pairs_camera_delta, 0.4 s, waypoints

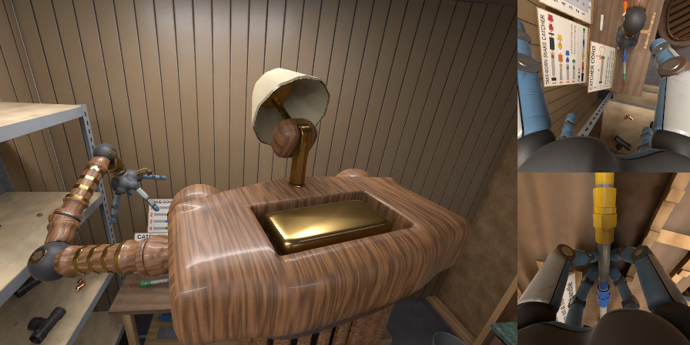R -382 594 1385, -10 84 54, -51 42 -75, 29, tips 0 -24 177, 25 0 178, 0 25 179, -24 0 178. L -549 130 1142, 20 72 66, 81 27 -53, 195, tips 0 110 179, 145 0 159, 0 -109 179, -146 0 158. Base. Camera 1127, 5 -92 -39

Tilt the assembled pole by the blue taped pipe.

R: position x=+0 y=-3 z=-1 rotation rx=+0.2 ry=-0.1 rz=+0.4 grip=-15 thumb thumb_x=+1 thumb_y=+8 thumb_z=-3 index index_x=-12 index_y=-7 index_z=-6 middle middle_x=-7 middle_y=-11 middle_z=-5 ring ring_x=+12 ring_y=+8 ring_z=-6 | L: position x=+0 y=+0 z=+0 grip=-19 thumb thumb_x=+0 thumb_y=-13 thumb_z=+0 index index_x=+2 index_y=+0 index_z=-1 middle middle_x=+0 middle_y=+13 middle_z=+0 ring ring_x=+0 ring_y=+0 ring_z=+0 | base forward=+0 left=+0 turn_left=+0.0
